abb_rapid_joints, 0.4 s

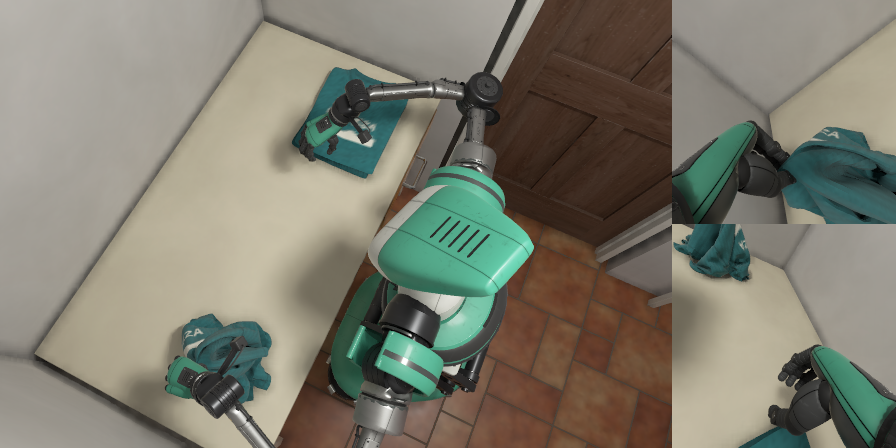R joints 80 83 -60 122 100 -63 -8, 449 -241 986, -1 1 -100, 69 72 0, 34, tips 15 22 124, 21 71 125, 4 72 125, -12 72 122, -28 74 109. L joints 133 102 -106 124 75 -70 27, 452 408 1023, 9 2 -100, -99 -5 -9, 1, tips 15 -36 126, 21 -52 126, 4 -52 126, -13 -48 122, -28 -49 109. Torso joints 214. Base. Camera 143 349 2187, 14 -33 -93, -90 -43 2
T_ROB_R: MoveAbsJ [79.7,83.0,-60.4,121.8,99.5,-63.3,-8.1], vmax, fine, tool0;
T_ROB_R: g_MoveTo 34.5;
T_ROB_R: Set_thumb [15.1,22.2,124.3];
T_ROB_R: Set_index [20.7,71.5,124.9];
T_ROB_R: Set_middle [4.4,71.8,125.0];
T_ROB_R: Set_ring [-12.1,72.0,121.9];
T_ROB_R: Set_little [-27.7,73.6,109.0];
T_ROB_L: MoveAbsJ [132.6,102.0,-105.6,124.2,74.9,-70.3,27.0], vmax, fine, tool0;
T_ROB_L: g_MoveTo 1.2;
T_ROB_L: Set_thumb [15.4,-35.7,125.5];
T_ROB_L: Set_index [21.0,-52.2,126.2];
T_ROB_L: Set_middle [4.1,-51.6,125.6];
T_ROB_L: Set_ring [-12.8,-47.6,121.9];
T_ROB_L: Set_little [-27.9,-48.5,109.2];
Set_torso [214.1];
Set_base [0.0,0.0,0.0];

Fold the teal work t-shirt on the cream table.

T_ROB_R: MoveAbsJ [79.7,83.0,-60.4,121.8,99.6,-63.3,-8.1], vmax, fine, tool0;
T_ROB_R: g_MoveTo 34.6;
T_ROB_R: Set_thumb [15.2,22.5,125.0];
T_ROB_R: Set_index [20.7,71.4,124.9];
T_ROB_R: Set_middle [4.4,71.7,124.9];
T_ROB_R: Set_ring [-12.3,72.6,122.5];
T_ROB_R: Set_little [-27.6,73.7,109.0];
T_ROB_L: MoveAbsJ [140.0,98.8,-101.7,125.3,78.9,-71.6,27.2], vmax, fine, tool0;
T_ROB_L: g_MoveTo 0.0;
T_ROB_L: Set_thumb [20.3,-77.6,103.9];
T_ROB_L: Set_index [18.7,-26.8,113.8];
T_ROB_L: Set_middle [4.9,-40.5,119.8];
T_ROB_L: Set_ring [-12.8,-48.1,121.8];
T_ROB_L: Set_little [-27.8,-49.3,109.2];
